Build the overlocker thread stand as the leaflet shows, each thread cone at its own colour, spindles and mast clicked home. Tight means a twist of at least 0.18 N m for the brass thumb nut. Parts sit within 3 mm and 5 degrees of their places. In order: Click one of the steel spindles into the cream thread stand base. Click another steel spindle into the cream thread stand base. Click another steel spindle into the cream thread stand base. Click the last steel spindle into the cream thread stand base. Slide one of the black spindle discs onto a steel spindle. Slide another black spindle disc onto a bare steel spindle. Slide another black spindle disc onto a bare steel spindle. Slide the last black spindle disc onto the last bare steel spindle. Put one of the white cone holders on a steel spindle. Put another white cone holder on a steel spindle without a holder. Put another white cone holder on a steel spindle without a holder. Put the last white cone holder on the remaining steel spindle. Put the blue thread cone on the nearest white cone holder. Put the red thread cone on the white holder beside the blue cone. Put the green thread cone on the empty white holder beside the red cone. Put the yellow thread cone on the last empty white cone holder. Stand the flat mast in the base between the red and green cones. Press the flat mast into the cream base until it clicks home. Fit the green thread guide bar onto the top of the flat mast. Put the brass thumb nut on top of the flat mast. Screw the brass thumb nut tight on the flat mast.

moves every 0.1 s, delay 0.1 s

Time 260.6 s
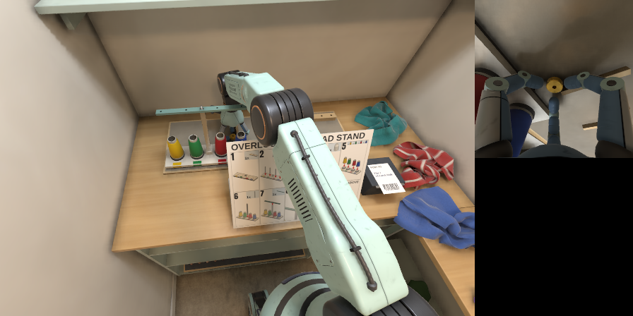C554 R496672403502600495578502562036t500474633i522513633m478513633e521577330

R500503500
hold
hold
Rt500505500i496497500m504497500
hold
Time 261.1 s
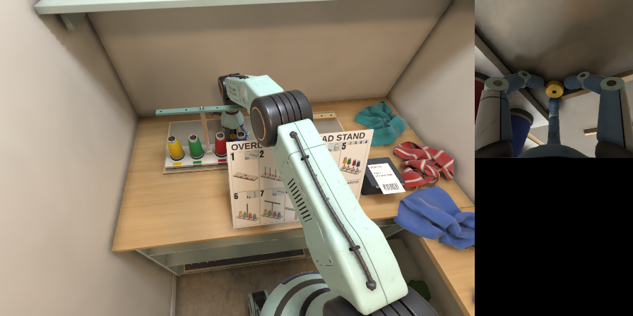C554 R496673403502600495578502562036t500474633i522513633m478513633e521578330

Ri496497500m505497500
Rt500503500i495497500m505497500
Rt500503500i495498500m505498500
Rt500503500i499500500m501500500
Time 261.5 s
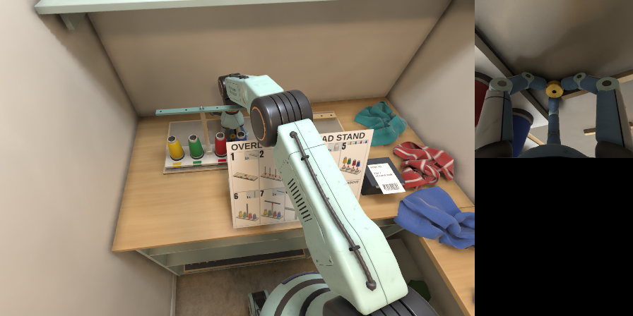C554 R496673403502600495578502562024t500479633i517510633m483510633e521578330

Rt500499499i498499499m502499499
Rt500501498i495497497m505497497
Rt500504497i492495495m508495495
Rt500506497i491495494m509495494
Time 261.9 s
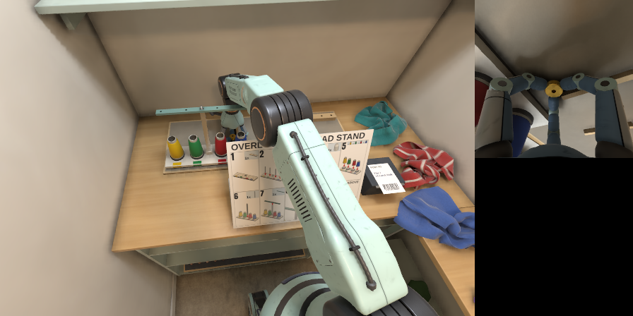C554 R496673403502600495578502562022t500480632i517509633m484509633e521578330

hold
Rm508497495
hold
hold
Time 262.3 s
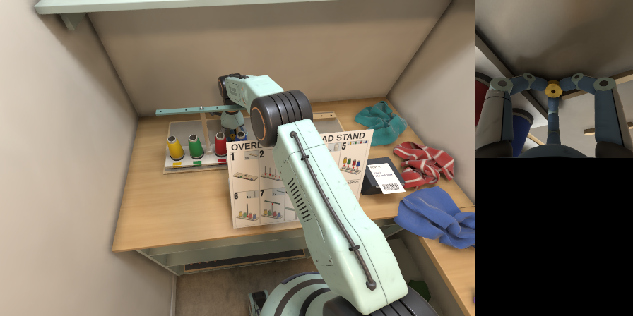C554 R496673403502600495578502562021t500480632i516508632m484508632e521578330

R500494500
R501487500
R505478499
R510469498
